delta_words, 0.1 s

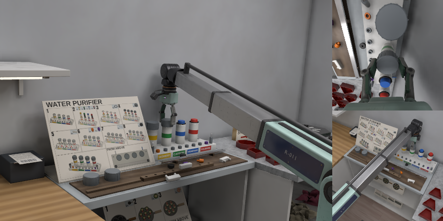R 27 350 1732, 0 100 0, -72 0 69, 54. Base. Camera 495, 1 17 99, 100 -6 0

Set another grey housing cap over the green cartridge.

R down 1 cw 9 open 10 B500500500
